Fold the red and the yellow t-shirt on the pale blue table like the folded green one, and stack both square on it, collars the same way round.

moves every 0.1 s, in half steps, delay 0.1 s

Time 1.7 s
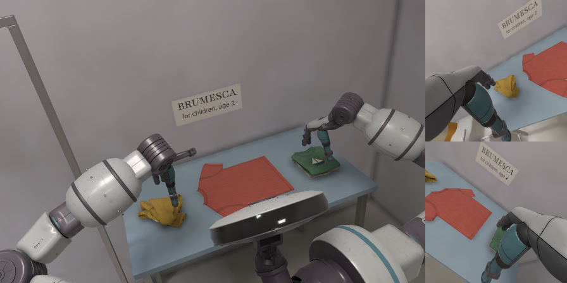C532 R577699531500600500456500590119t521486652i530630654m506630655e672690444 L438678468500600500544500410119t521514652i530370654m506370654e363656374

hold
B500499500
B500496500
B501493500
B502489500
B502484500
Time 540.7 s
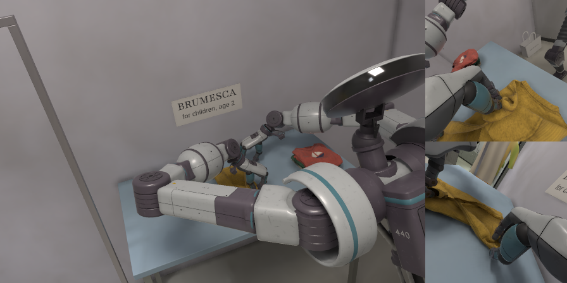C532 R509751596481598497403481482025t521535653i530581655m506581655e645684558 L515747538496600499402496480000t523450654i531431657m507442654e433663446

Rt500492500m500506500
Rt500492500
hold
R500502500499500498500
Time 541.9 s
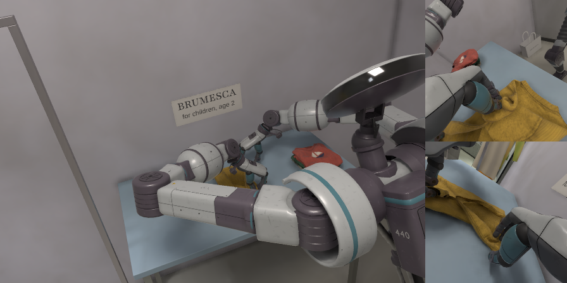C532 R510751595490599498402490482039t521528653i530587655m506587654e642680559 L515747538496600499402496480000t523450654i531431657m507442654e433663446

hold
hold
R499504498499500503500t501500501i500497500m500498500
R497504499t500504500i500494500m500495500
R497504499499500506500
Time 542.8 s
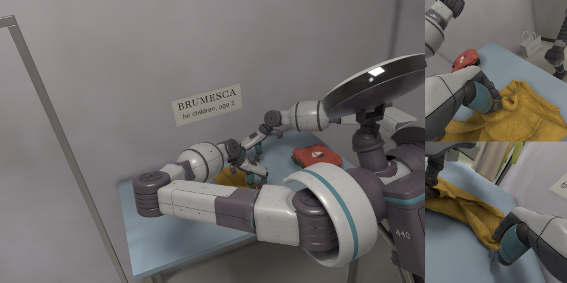C532 R510751595486599498403486482025t521532653i529577655m506579655e643682559 L515747538496600499402496480000t523450654i531431657m507442654e433663446

R493506500500500507500t500506500i500494500m500495500
R494508499497500507500t500506500i500494500m500495500
R494508499497500507500t500506500i500494500m500495500
R494508499499500506500t500506500i500493500m500495500
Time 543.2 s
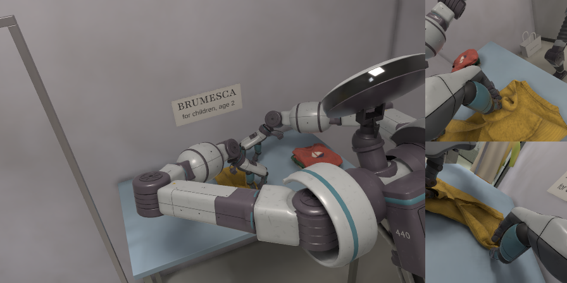C532 R509751595483598497403482483014t521538654i529570655m506573655e644684558 L515747538496600499402496480000t523450654i531431657m507442654e433663446

R494508499500500507500t500506500i500493500m500495500
Rt500506500i500493499m500494500
Rt500506500i500494499m500494500
Rt500506500m500494500
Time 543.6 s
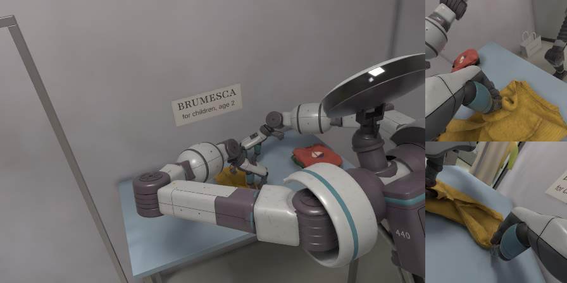C532 R508751595480598497404480483001t521544654i530563655m506566655e645686558 L515747538496600499402496480000t523450654i531431657m507442654e433663446

Rt500507499m500494499
Rt500508499i500497499
Rt500505499m500499500
Rt502517495i499488496m501496498
Rt503529489i499480492m501491496
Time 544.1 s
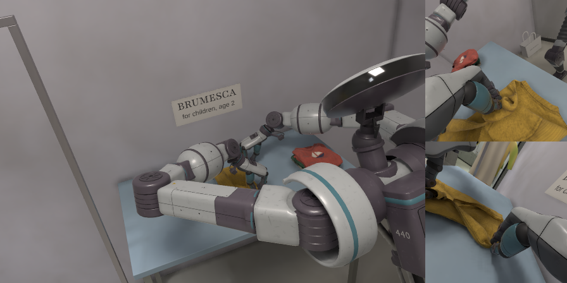C532 R508751595480598497404480483000t521546655i530564655m505562655e645686558 L515747538496600499402496480000t523450654i531431657m507442654e433663446

Rt504537484i498475489m501488494
R497502499500500500500m501489494
R497498502t506537484
R494488502501498497500e492484505
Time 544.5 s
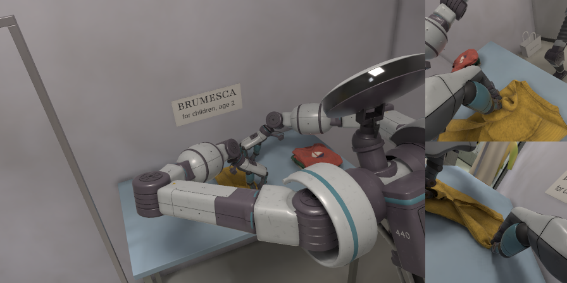C532 R508751594480598496404480483000t520550653i530559654m506559654e644686558 L515747538496600499402496480000t523450654i531431657m507442654e433663446

R493478500501496494500e485476507
R487472499502494492500e477472508
R484474498502492489500e467472507
R479476501503490486500e455470508
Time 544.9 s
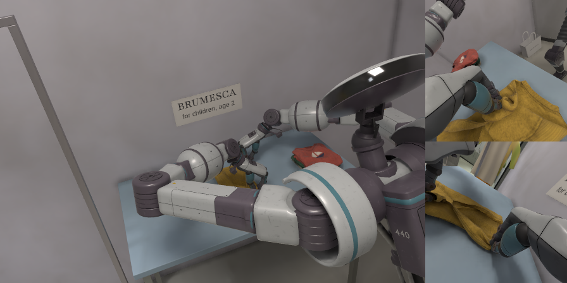C532 R506747594484599497403484479000t520550653i531559654m506559654e640681559 L515747538496600499402496480000t523450654i531431657m507442654e433663446

R475476502504488483500e445468507
R469482501505486482500e432468506
R467486500506484480500
R466492498508484478500
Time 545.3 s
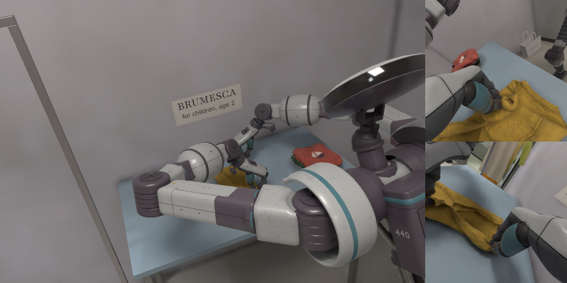C532 R502743595496600499405496470000t520550653i531559654m506560654e627674560 L515747539496600499402496480000t523450654i531431657m507442654e433663446

R465500497508484476500
R467508497508484478500
R471514500507486481500
R481522500506490487500
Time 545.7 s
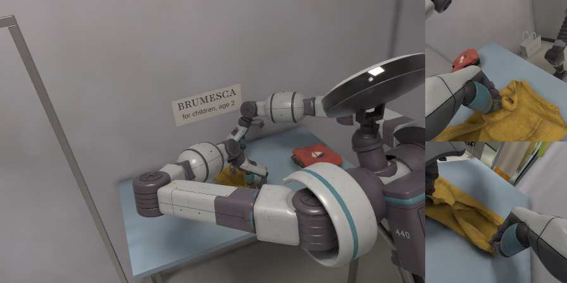C532 R496744595510599504409511460000t520550653i531559654m506560654e611671558 L515747538496600499402496480000t523450654i531431657m507442654e433663446

R488522500505494492500
R496518500
R498512501502498499500
hold
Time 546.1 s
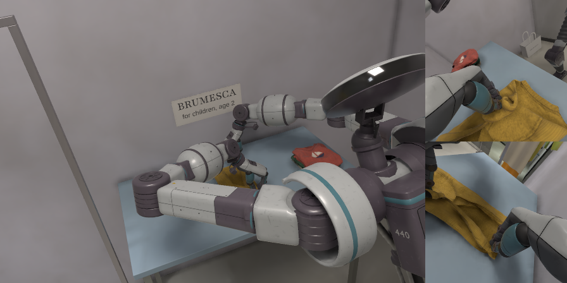C532 R494748595515599507411517457000t520550653i531559654m506560654e606672557 L515747538496600499402496480000t523450654i531431657m507442654e433663446

R499504498
hold
hold
hold
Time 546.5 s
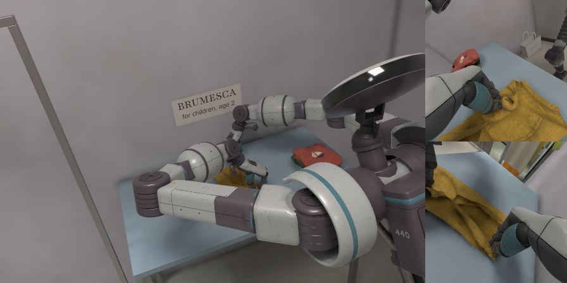C532 R494748595515599508412517456000t520550653i531559654m506560654e606672557 L515747538496600499402496480000t523450654i531431657m507442654e433663446

L497496499
L492490498
L482484495
L477484494
L473490491
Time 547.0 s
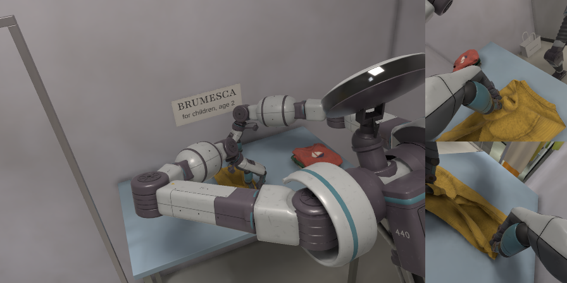C532 R494748595515599508412517456000t520550653i531559654m506560654e606672557 L512744538496600499402496480000t523450654i531431657m507442654e432662444

L473498491
R500500500 L476504492
L482504495e494498487
L491502497e498494497
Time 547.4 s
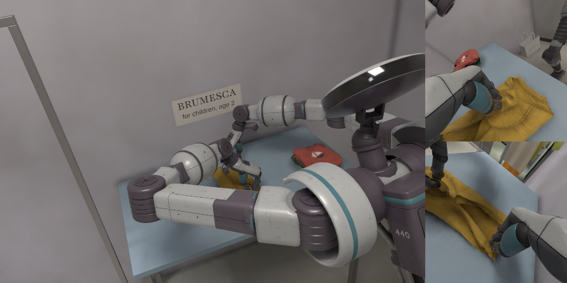C532 R493748595515599508412517456000t520550653i531559654m506560654e606672557 L507744536496600499402496480000t523450654i531431657m507442654e430662440

hold
L500500500
hold
hold
R501498502t505532486i497481491 L497500499499500503500t502466484i498527488m500508495
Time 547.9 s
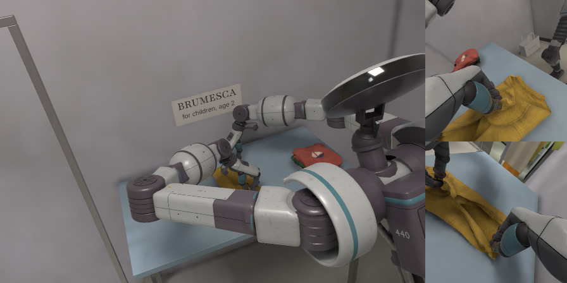C532 R494748595515599508412517456000t520550653i531559654m506560654e606672557 L507744536496600499402496480000t523450654i531431657m507442654e430662440

R505494504498502504500t504521491i498493497m500499497 L497500499499500506500t501479491i498514494m500499498
R506490506497502507500t502498498i500510501m500513501 L497498499499500506500t499505498i499495498m500483501
R506492506497502507500t502483500i501519501m500519501e515496505 L497498499499500506500t499522500i501481499m500470502
R505494504499500506500t501477501i500521501m500524501 L494498499499500506500t499527500i501479499m500474501
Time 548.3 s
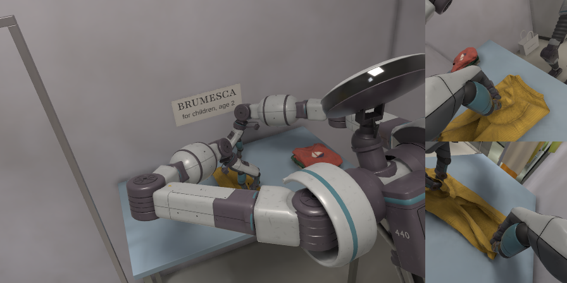C532 R494747596512599506411514457000t521548652i531567654m506570654e608672558 L506744536492600498402492480007t522454652i529426655m506427654e430660441

R504494502498500504500t500481501i499518500 L493500500500500507500t499524500i500482499m500483499
R503492505496502505500t500492501i499510500m500509500 L493500500500500507500t500510499i500493499m500492499
R503492505497502507500t500499500m500502500 L494500499499500506500t500502500m500496500
R506492506497502507500 L496500498499500506500
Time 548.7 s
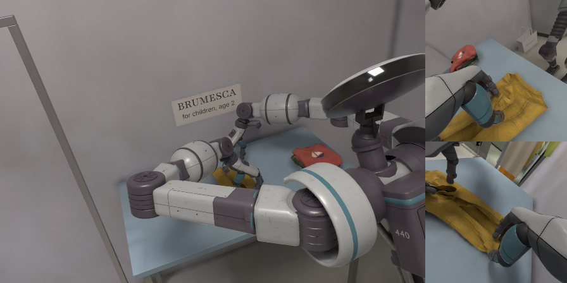C532 R495745596509600504410510458036t521530654i530585655m506586654e611672558 L504744536488599497403488480046t521476653i530409654m506409654e431659442

R505494504497500507500 L496500498499500506500
R505492504497500507500 L494498499497502507500
R504494502498502504500 L494498499497500507500
R505494504498502504500 L494500499499500506500
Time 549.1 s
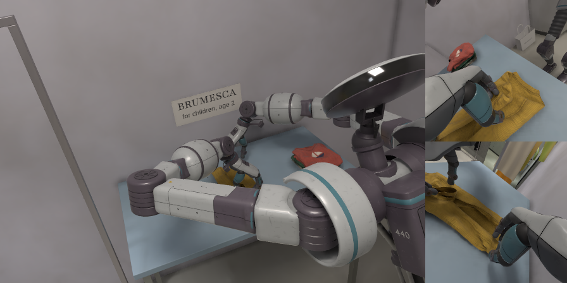C532 R496744597505600502409505458035t521530653i530585655m506586654e614673559 L503744535484599496403483481046t521475653i530409654m506409654e431657443

R505492504497502507500 L496500498500500507500
R506492506 L494500499
R505492504499500506500 L497498499499500506500
R502496503498500504500 L497500499
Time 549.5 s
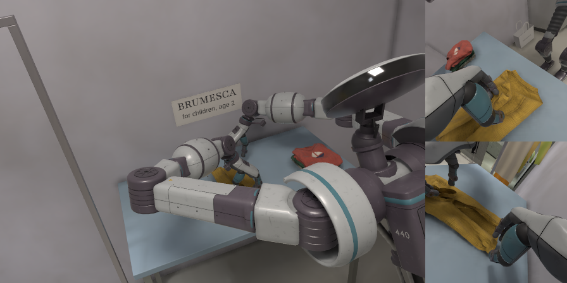C532 R496742598501600501409501459035t521530653i530585655m506586654e616674559 L502744535480598496404480480046t521475653i530409654m506409654e431656444

hold
hold
hold
L496498498
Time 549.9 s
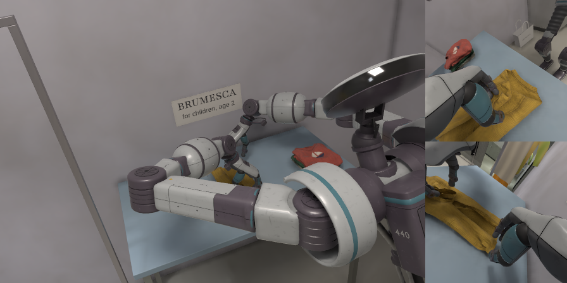C532 R496742598500600500409500459035t521530653i530585655m506586654e616674559 L502744535479598495404479481046t521475653i530409654m506409654e431656444

L490496495499500503500
L483494492e495488489
L476494489499500506500e494486487
L470494486e492490481
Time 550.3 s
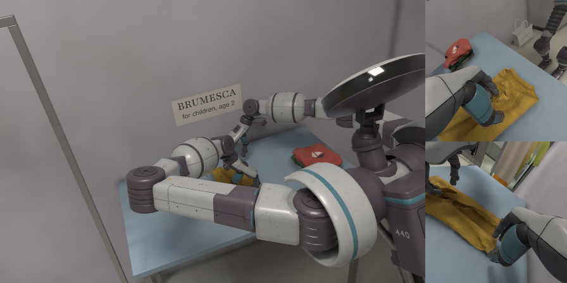C532 R496742598500600500409500459035t521530653i530585655m506586654e616674559 L499743533477597495405477481046t521475653i530409654m506409654e431654442

L465498487e491494479
L462500489498500501500
L461504492
L459502496
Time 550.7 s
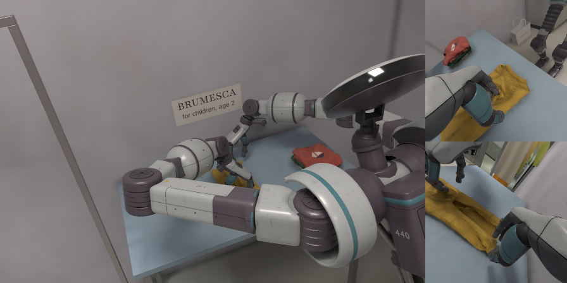C532 R496742598500600500409500459035t521530653i530585655m506586654e616675559 L491743531476597495405475481046t521475653i530409654m506409654e429654438

L460502497
L465502497
L469502496
L476502496
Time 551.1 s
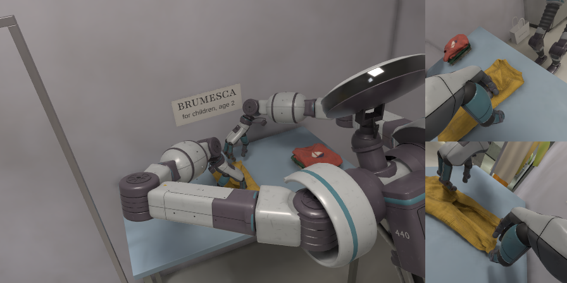C532 R496742598500600500409500459035t521530653i530585655m506586654e616675559 L484743530476597494405475481046t521475653i530409654m506409654e428655434

L484502498
L493500500
hold
hold
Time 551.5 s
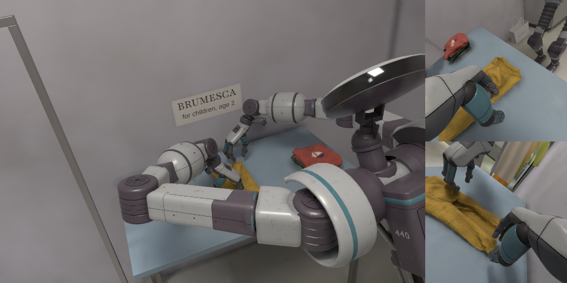C532 R496742598500600500409500459035t521530653i530585655m506586654e616675559 L482743530476597494405475481046t521475653i530409654m506409654e427655433

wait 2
R503496501500504500500t500499500i500502500m500501500 L497494499i500501500m500501500
R507492500500510500500t500495500i500505500m500504500 L494484499e498486494
R513486501500518500500 L491470501
R516484502500524500500 L489462502
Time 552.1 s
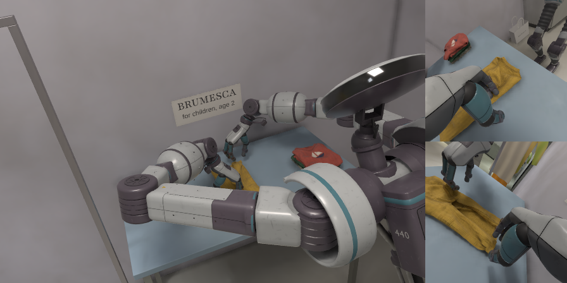C532 R497741598500600500407500463040t521528653i530588655m506588654e620673560 L481741530476597495405475481045t521475653i530410654m506410654e427653432

R516486502500528500500 L488466503500496500500
R511486502498530501500e541476509 L487470509500492500500
R507488503498530501500 L488480518501482497500
R507492503497526499500 L487488525500472496500e500492500
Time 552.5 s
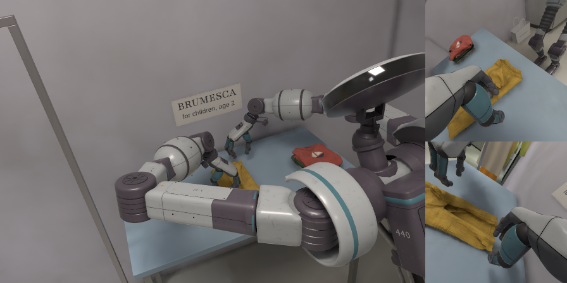C532 R500738599500600500402500482044t521526653i530590655m506590654e628669561 L479734531476597494406476477045t521475653i530410654m506410654e427651431

R503494501497524499500 L487492532500466493500e500494500
R502492503497526499500 L486494538501466494500e502496506
R502494503497526499500 L485496543501466494500e503500508
R501494502497524499500 L485494548501466494500e504500514
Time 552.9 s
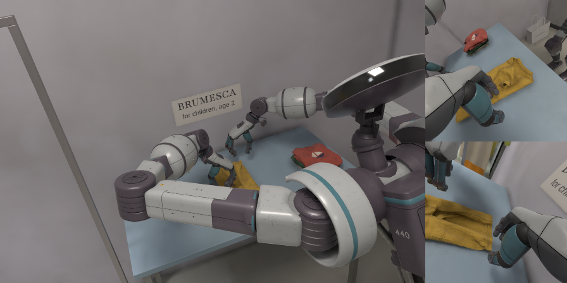C532 R501737599501600498400501501044t521526653i530590655m506590654e631665562 L476733538483598489413479456045t521475653i530410654m506410654e427651432

R501494502496524498500 L485494550501466494500e505496516
R502500499496524498500 L485500550501466494500
R501496502497526499500 L484496553501466494500
R501498502497526499500 L483498551501466494500
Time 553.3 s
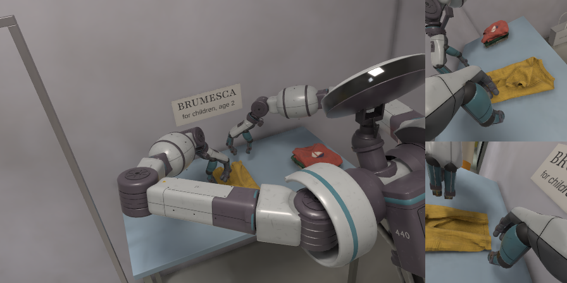C532 R501736599502600495402503518044t521526653i530590655m506590654e632661562 L473732548490598486425483436045t521475653i530410654m506410654e428650437

R501498502497524499500 L485500550501466494500
R500498500496524500500 L485500550502466496500e508494519
R499502498496524500500 L485504555502466496500e510496527
R496500498497526502500e500478500 L484502560505466497500e510496530
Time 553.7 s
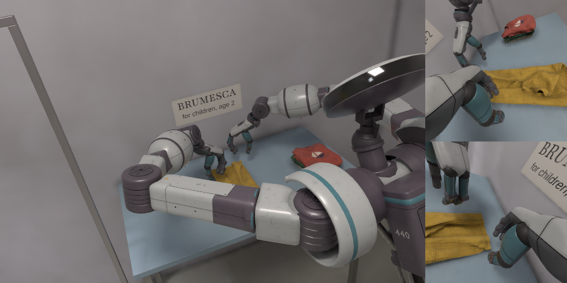C532 R501736599501600491407504535044t521526653i530590655m506590654e633658563 L471732558498599484442486420045t521475653i530410654m506410654e430650441

R495500496498524501500 L485504565505466497500e513500532
R494498494498524501500 L484502567505466497500e516500535
R491500494496524500500 L487506568505466497500e518498539
R491502494496524500500 L487508565505466497500e517496534
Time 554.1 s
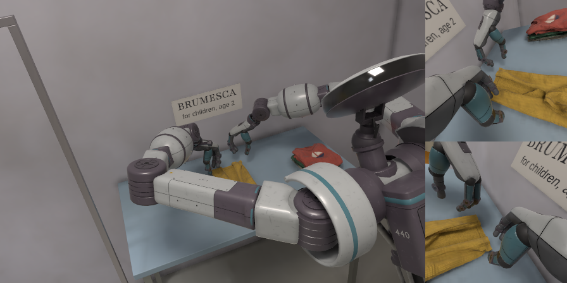C532 R500736598498599490414504551044t521526653i530590655m506590654e633655563 L468732572505599486463489408045t521475653i530410654m506410654e434650449

R488502493497524502500 L491508560505466497500e517496534
R490502492497526502500 L495510551505466497500e515494526
R488502493497526502500 L500510540505466497500e512488518
R488504493498524501500 L502514529505466497500e510484515
